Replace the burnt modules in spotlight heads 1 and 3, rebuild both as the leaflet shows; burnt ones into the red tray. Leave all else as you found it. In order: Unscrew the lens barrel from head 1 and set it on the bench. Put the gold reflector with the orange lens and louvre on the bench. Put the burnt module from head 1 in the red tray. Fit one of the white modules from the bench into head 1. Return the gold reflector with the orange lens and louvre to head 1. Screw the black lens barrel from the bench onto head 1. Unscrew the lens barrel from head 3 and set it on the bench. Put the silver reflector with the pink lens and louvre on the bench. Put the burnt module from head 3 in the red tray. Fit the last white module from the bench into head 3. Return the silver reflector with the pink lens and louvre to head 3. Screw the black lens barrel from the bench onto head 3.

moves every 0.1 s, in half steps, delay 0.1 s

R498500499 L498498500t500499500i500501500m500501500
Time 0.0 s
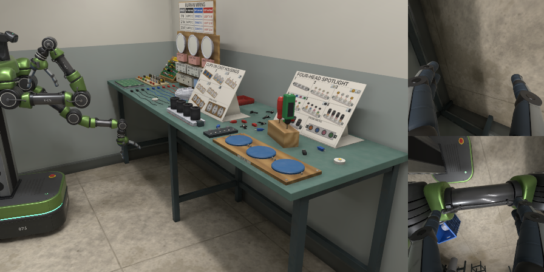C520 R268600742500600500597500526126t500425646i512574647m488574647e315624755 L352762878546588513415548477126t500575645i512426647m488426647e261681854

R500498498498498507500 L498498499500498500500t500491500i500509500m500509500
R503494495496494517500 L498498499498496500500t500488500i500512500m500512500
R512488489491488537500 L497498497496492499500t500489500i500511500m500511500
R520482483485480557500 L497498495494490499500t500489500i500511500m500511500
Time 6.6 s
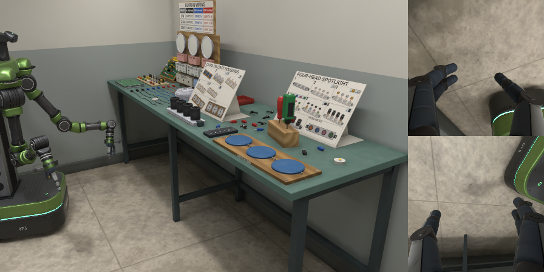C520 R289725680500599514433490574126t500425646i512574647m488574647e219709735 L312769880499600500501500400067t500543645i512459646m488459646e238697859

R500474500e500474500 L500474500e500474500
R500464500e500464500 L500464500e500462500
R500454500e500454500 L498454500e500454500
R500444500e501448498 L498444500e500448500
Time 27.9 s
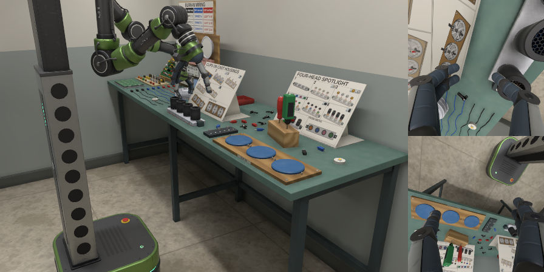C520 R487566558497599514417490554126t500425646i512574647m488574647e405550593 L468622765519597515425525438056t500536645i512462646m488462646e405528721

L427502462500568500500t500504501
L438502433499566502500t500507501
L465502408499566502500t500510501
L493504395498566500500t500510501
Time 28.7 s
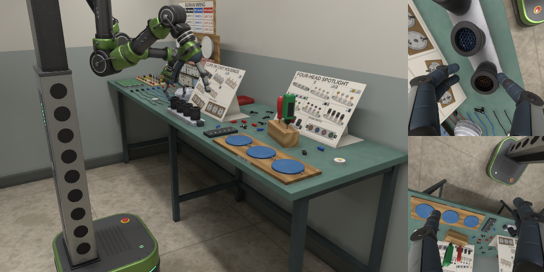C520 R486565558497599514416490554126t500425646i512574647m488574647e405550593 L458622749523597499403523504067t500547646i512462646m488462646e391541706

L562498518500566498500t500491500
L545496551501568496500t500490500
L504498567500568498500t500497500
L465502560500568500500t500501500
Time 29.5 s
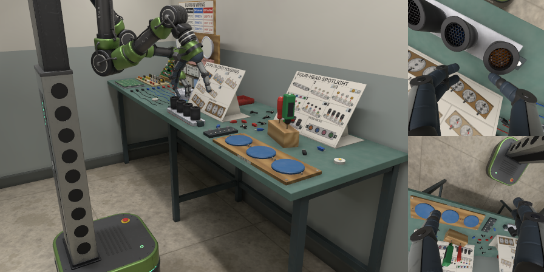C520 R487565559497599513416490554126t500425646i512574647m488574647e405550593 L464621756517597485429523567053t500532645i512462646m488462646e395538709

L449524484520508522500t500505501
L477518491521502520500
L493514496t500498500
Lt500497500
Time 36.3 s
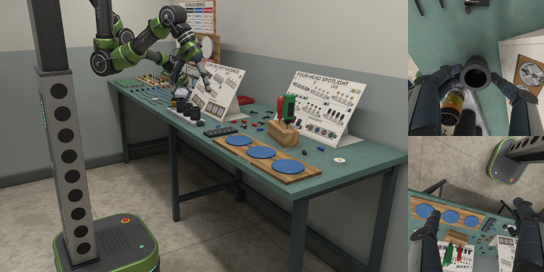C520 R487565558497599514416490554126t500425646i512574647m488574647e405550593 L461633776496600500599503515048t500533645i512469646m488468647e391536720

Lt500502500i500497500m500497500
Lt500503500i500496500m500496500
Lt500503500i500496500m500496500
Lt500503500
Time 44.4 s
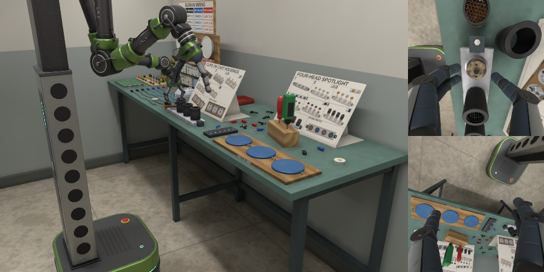C520 R487566558497599514416490554126t500425646i512574647m488574647e405550593 L453629755499600501590501543054t500536645i512465647m488466647e372548697

L500524500
L498510499
hold
hold
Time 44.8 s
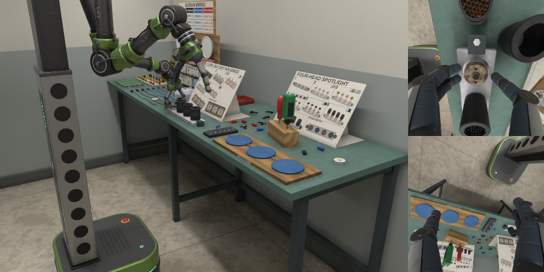C520 R487565558497599514416490554126t500425646i512574647m488574647e405550593 L453635755499600500590500543054t500536645i512465647m488466647e374547698

hold
Lt500496500i500504500m500504500
Lt500488500i500512500m500512500
Lt500491500i500508500m500508500
Lt500496499i500503499m500503499
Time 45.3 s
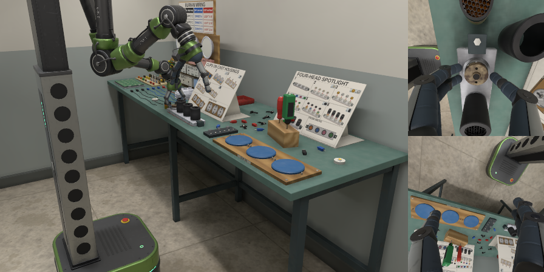C520 R487565558497599514416490554126t500425646i512574647m488574647e405550593 L453635755499600500590500543046t500532646i512469647m488470647e373547698

Lt500494498i500504499m500504499
Lt500490497i500507498m500507498
L498494500
L496476501t500489497i500508498m500507498
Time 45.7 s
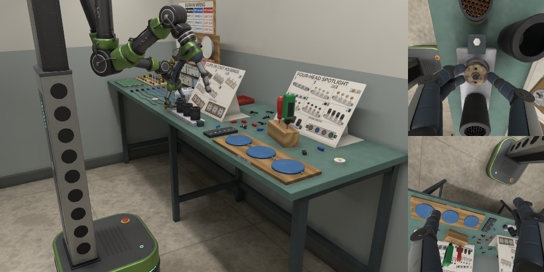C520 R487565558497599514416490554126t500425646i512574647m488574647e405550593 L453635755499600500590500543036t500528645i512474646m488475646e374547698

L492452502500504500500t500490498
L480422509500510500500
L469398518500516500500
L459382524500520500500
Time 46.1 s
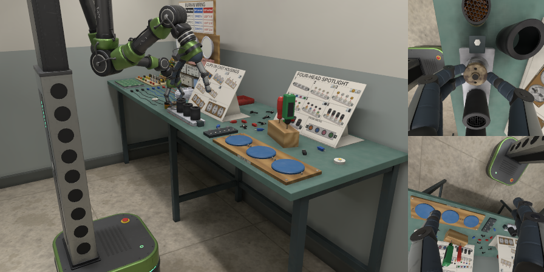C520 R487565558497599514416490554126t500425646i512574647m488574647e405550593 L453631755499600500591500542035t500527645i512474646m488475646e371548697

L453376528500524500500
L451376528500524500500
L451374528500526500500
L451374528500524500500
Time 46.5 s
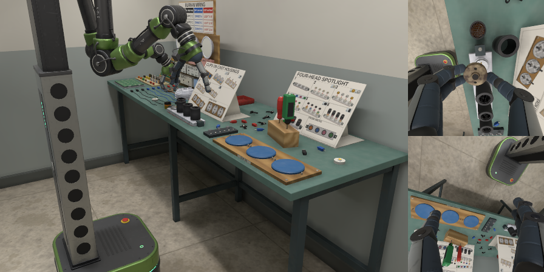C520 R487565558497599514416490554126t500425646i512574647m488574647e405550593 L446611759500600501595500530035t500527645i512474646m488475646e366549694

L451374528500526500500
L449376529498526500500
L449374529498526500500
L449374529499524502500
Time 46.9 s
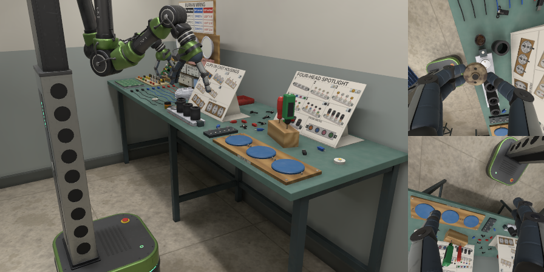C520 R487565558497599514416490554126t500425646i512574647m488574647e405550593 L438591764501600501599499517035t500527645i512474646m488475646e365549695

L451374528500524502500
L453378528500524502500
L455384525500522500500
L462404522498518500500
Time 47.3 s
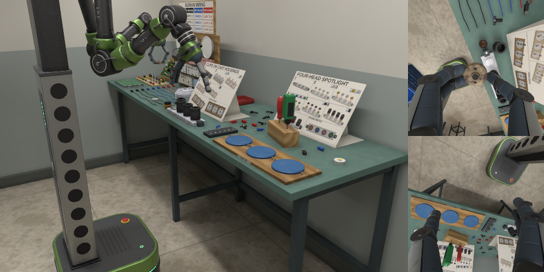C520 R487565558497599514416490554126t500425646i512574647m488574647e405550593 L431571768501600501600499503035t500527645i512474646m488475646e367548701

L471428517499514502500
L482458511
L491480504
L496492501500502500500
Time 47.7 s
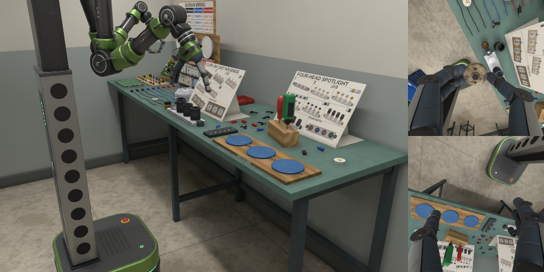C520 R487565558497599514416490554126t500425646i512574647m488574647e405550593 L426558771500600501600500494035t500527645i512474646m488475646e370546708

hold
hold
hold
B502500499
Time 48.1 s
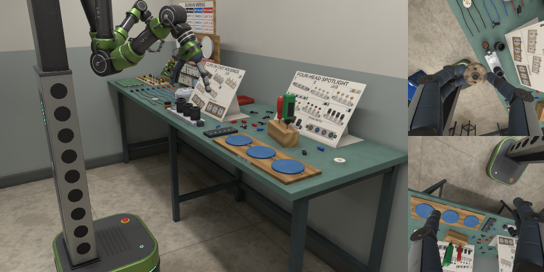C520 R487565558497599514416490554126t500425646i512574647m488574647e405550593 L425557772500600501600500493035t500527645i512474646m488475646e370546709

B507500497
B514501493
B522502489
B530504485
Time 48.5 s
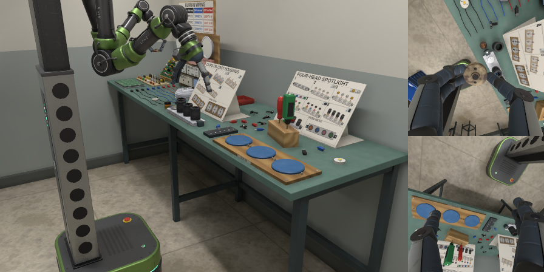C520 R487565558497599514417490555126t500425646i512574647m488574647e407550594 L428557772500600501600500493035t500527645i512474646m488475646e373546710

B537504482
B543505479
B548505476
B553505473
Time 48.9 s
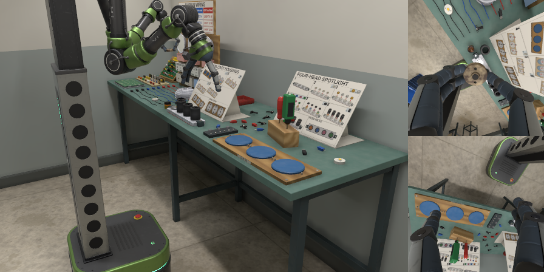C520 R497565562498599514420490559126t500425646i512574647m488574647e417550600 L451557778500600501599500487035t500527645i512474646m488475646e389546718

B557505471
B560505470
B562506469
B563506468
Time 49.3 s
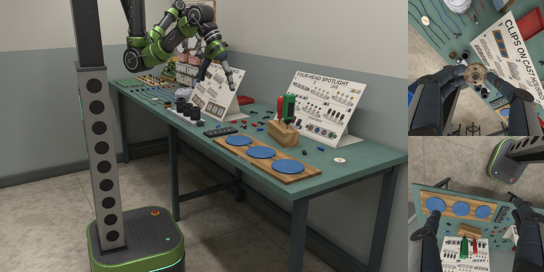C520 R509565564499599514425490565126t500425646i512574647m488574647e433550609 L478557784500600501598500480035t500527645i512474646m488475646e415546729

B563506468
B562505469
B561505470
B558505471
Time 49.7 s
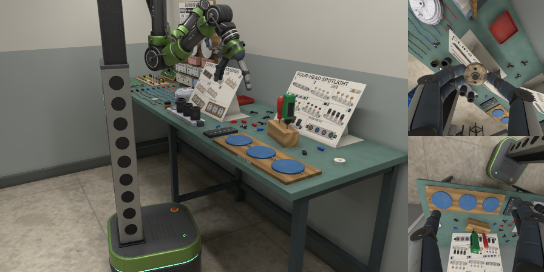C520 R527565566500599514432490572126t500425646i512574647m488574647e453550618 L518557788500600501595500470035t500527645i512474646m488475646e445546739

B554505473
B548505475
B543505478
B537504481
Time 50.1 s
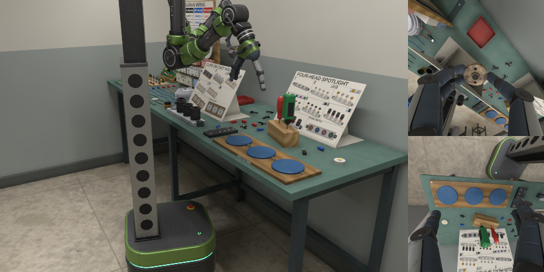C520 R539566566501599514437490577126t500425646i512574647m488574647e470550624 L548557788500600501593500463035t500527645i512474646m488475646e472546745

B531503485
B523503488
B516502492
hold
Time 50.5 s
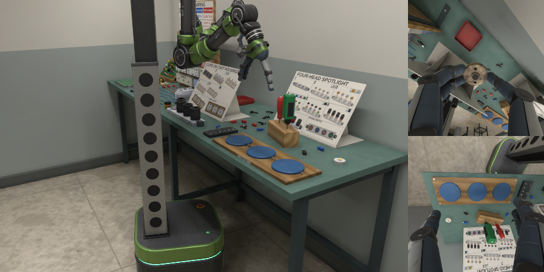C520 R546566566502599514441490580126t500425646i512574647m488574647e481550627 L563557787500600501591500459035t500527645i512474646m488475646e488546747

hold
hold
hold
hold
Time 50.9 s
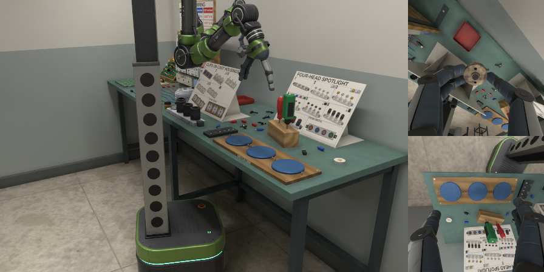C520 R546565566502599514441490580126t500425646i512574647m488574647e482550627 L564557787500600501591500459035t500527645i512474646m488475646e490546748

hold
hold
Lt500491498m500508498
hold
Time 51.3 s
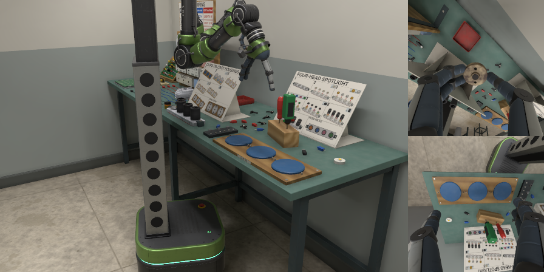C520 R547566566502599514441490580126t500425646i512574647m488574647e482550627 L565557787500600501591500459035t500527645i512474646m488475646e491546748

hold
L493518504500508500500
L490542509498516500500
R500500500 L486574518498528500500
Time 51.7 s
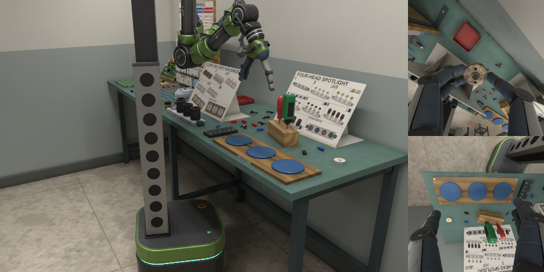C520 R546565566502599514441490580126t500425646i512574647m488574647e482550627 L564558787500600501590500457035t500527645i512474646m488475646e490546748

L481596523500536500500
L476610527500542500500
L474616527500546500500
L471618526500546500500
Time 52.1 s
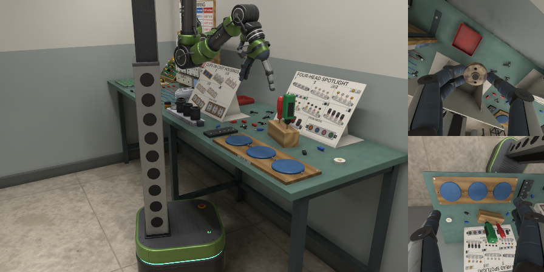C520 R547565566502599514441490580126t500425646i512574647m488574647e482550627 L561574791500600500580500440035t500527645i512474646m488475646e488547747

L474618527500546498500
L474618527500546498500
L476618527500546498500
L474618527502546500500
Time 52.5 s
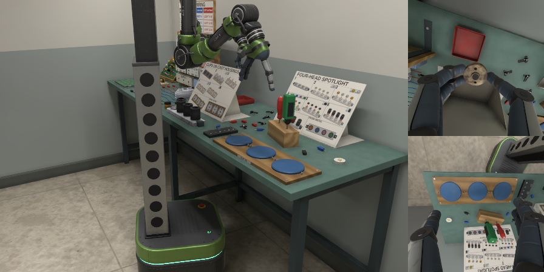C520 R547565566502599514441490580126t500425646i512574647m488574647e482550627 L557593796500600499562500422035t500527645i512474646m488475646e486547748

L474618527502546500500
L474614527502546500500
L477608524500542500500
L480588519500534500500
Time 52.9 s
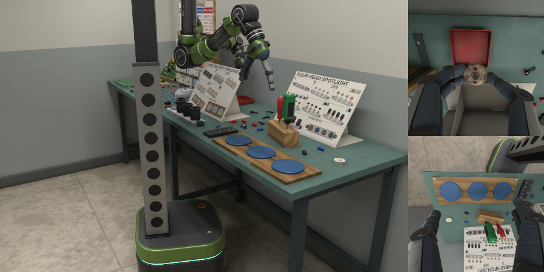C520 R547565566502599514441490580126t500425646i512574647m488574647e482550627 L554612800500600500540500409035t500527645i512474646m488475646e489546752

L485566514500526500500
L490538509
hold
hold
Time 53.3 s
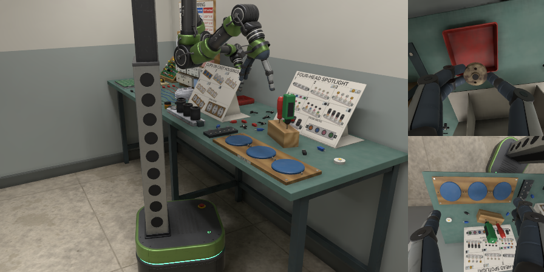C520 R547565566502599514441490580126t500425646i512574647m488574647e482550627 L551623802500600499527499404035t500527645i512474646m488475646e492543757

hold
hold
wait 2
L498518499502502500500
L497538497502504500500
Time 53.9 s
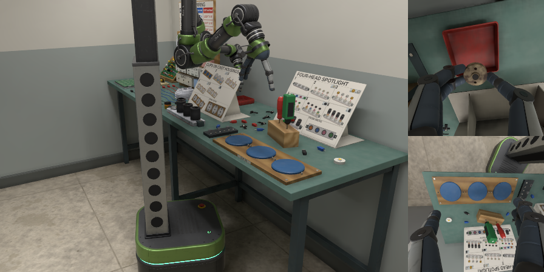C520 R547565566502599514441490580126t500425646i512574647m488574647e482550627 L551623803500600500527500404035t500527645i512474646m488475646e492543757

L497562497
L497576497500504500500
L498574499
L498564499
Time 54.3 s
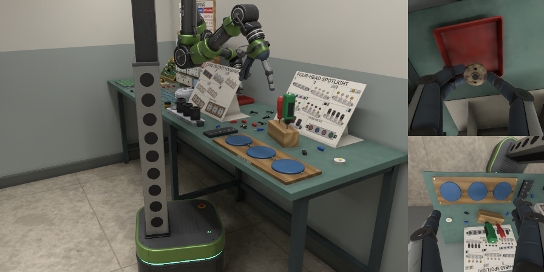C520 R547565566502599514441490580126t500425646i512574647m488574647e482550627 L551633802500600500525500403035t500527645i512474646m488475646e494542759

L500550498
L498540499
L500524498
L498512499
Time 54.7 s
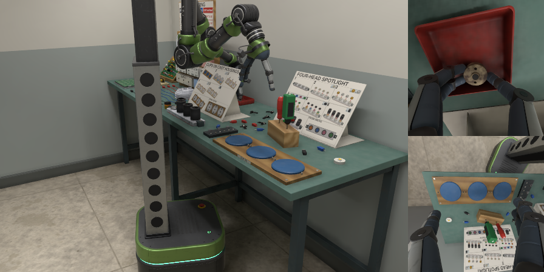C520 R547565566502599514441490580126t500425646i512574647m488574647e482550627 L551642802500600500525500403035t500527645i512474646m488475646e499539765

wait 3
Lt500494499i500506499m500506499
Lt500498500i500502500m500502500
Lt500501500i500499500m500499500
Lt500502500i500498500m500498500
Lt500503500i500497500m500497500
Lt500504500i500495500m500496500
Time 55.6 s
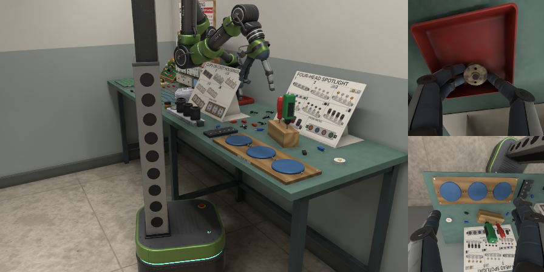C520 R547565566502599514441490580126t500425646i512574647m488574647e482550627 L551643802500600500525500403039t500529645i512472646m488473646e500538766

Lt500505500i500494500m500494500
Lt500505500i500494500m500494500
Lt500505500m500494500
Li500497500
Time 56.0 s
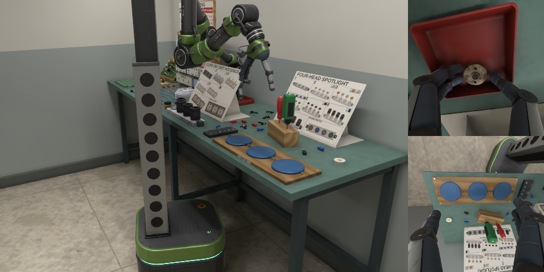C520 R547565566502599514441490580126t500425646i512574647m488574647e482550627 L551643802500600500524500403049t500534645i512467646m488468646e500538766

L498496500i500498501
L498476500t500499500i500501500m500501500
L500450498t500493500i500505500m500505500
L502418491500498500500t500489498i500508499m500509499
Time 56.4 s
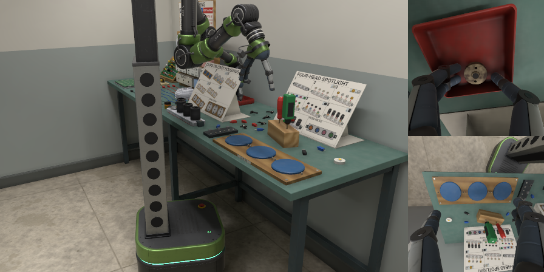C520 R547565566502599514441490580126t500425646i512574647m488574647e482550627 L551641802500600500525500403053t500535645i512466646m488466646e500538765

L507398478500492500500t500489498i500508499m500509499
L517392451500482500500t500504501i500498501m500498501
L529396423500472500500i500495501
L539404398500462500500
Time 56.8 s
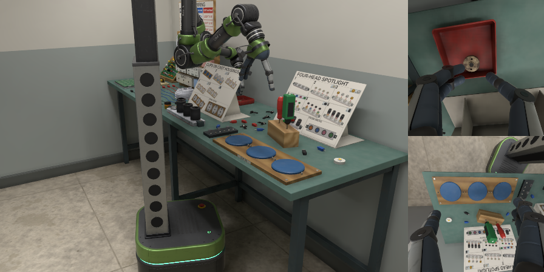C520 R547565566502599514441490580126t500425646i512574647m488574647e482550627 L552628800500600500528500404037t500527644i512472646m488473646e493543756

L544412386500458498500
L547416380500454498500
L547418380498454499500
L547416380498454499500
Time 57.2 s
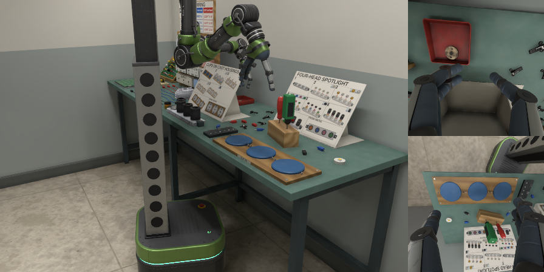C520 R547565566502599514441490580126t500425646i512574647m488574647e482550627 L559614783500600501548501412049t500534646i512467647m488468647e485548743

L547416380498454499500
L545418380498454499500
L545418382498456499500
L545418382498456499500
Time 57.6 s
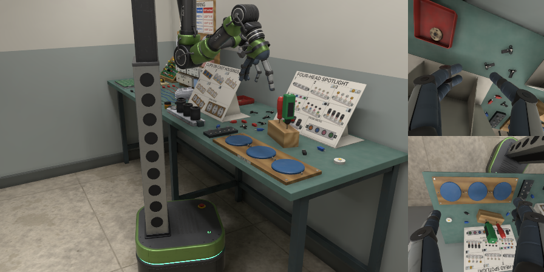C520 R547565566502599514441490580126t500425646i512574647m488574647e482550627 L568599762499600501571501430049t500534646i512467647m488468647e479549736

L545418382500456498500
L546420384500456498500
L543424389500456498500
L535436407498464499500
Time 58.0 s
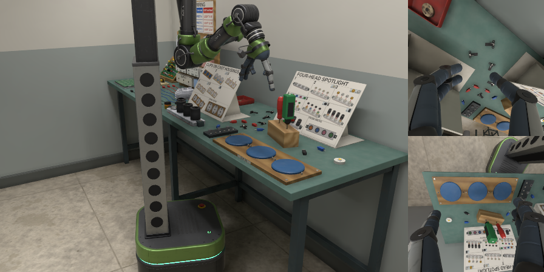C520 R547566566502599514441490580126t500425646i512574647m488574647e482550627 L576586743500600501586501449049t500534646i512467647m488468647e478549733

L526450430498472499500
L515470459
hold
hold
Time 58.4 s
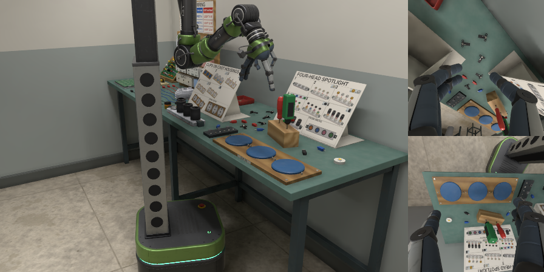C520 R547566566502599514441490580126t500425646i512574647m488574647e482550627 L580579733500600501592500462049t500534646i512467647m488468647e482549732

hold
hold
hold
hold
L496500501
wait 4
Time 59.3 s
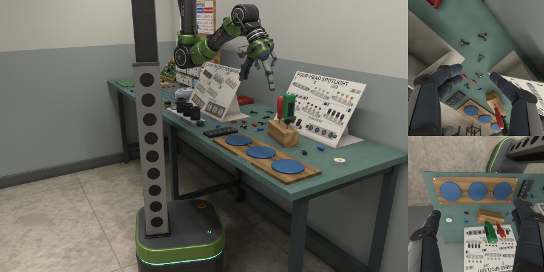C520 R547566566502599514441490580126t500425646i512574647m488574647e482550627 L580578732500600500593500462049t500534646i512467647m488468647e482549732

B501496498
B504488493
B507477488
B509468483
B511460479
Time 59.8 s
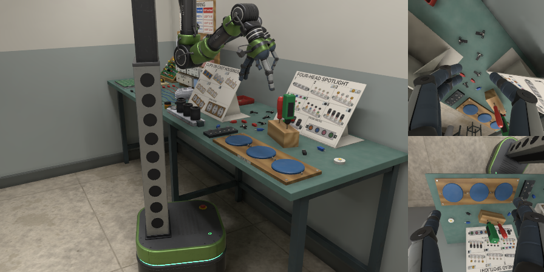C520 R546565562502599513442491581126t500425646i512574647m488574647e484550622 L583578727500600500592499461049t500534646i512467647m488468647e485549727

B514452474
B516446471
B517441468
B517437466
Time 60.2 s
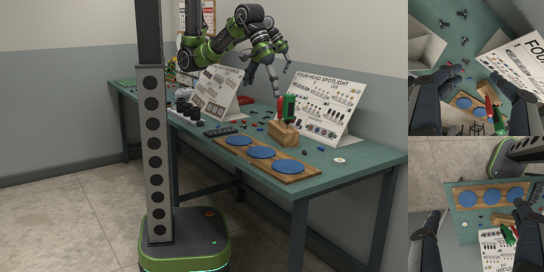C520 R547565537503599513448490585126t500425646i512574647m488574647e488550603 L595578699500600500589500454049t500534646i512467647m488468647e497549708

B518434464
B518433464
B518433464
B518434465
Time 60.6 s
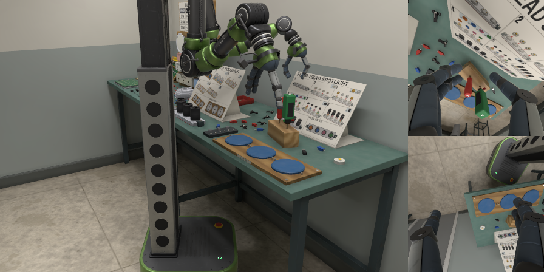C520 R544565504504599513457490590126t500425646i512574647m488574647e492550575 L608578661500600500584500446049t500534646i512467647m488468647e511549678

B517437466
B516441468
B515447471
B513454475
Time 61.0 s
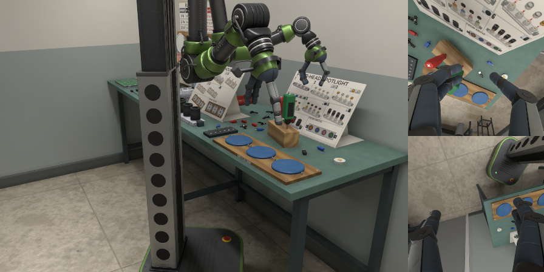C520 R538566471506599513466490593126t500425646i512574647m488574647e493550548 L616578621500600501578500438049t500534646i512467647m488468647e521549649

B511462479
B509470484
B507479489
B503488494
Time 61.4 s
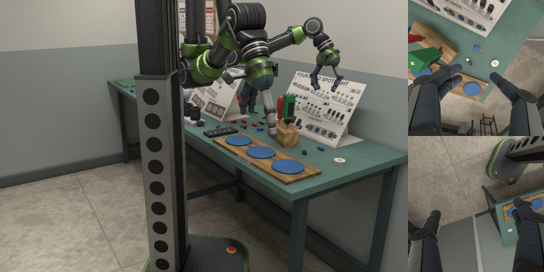C520 R532566450507599513472490595126t500425646i512574647m488574647e492550531 L620578595500600501574500433049t500534646i512467647m488468647e527549629

hold
hold
hold
hold
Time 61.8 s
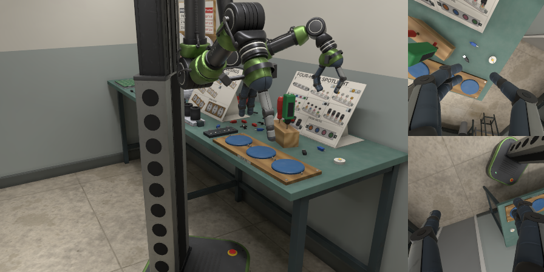C520 R531566447507599512473490596126t500425646i512574647m488574647e492550527 L620578591500600500574500432049t500534646i512467647m488468647e528549626

hold
hold
L503520487t500504500i500496500m500495500
L507544478
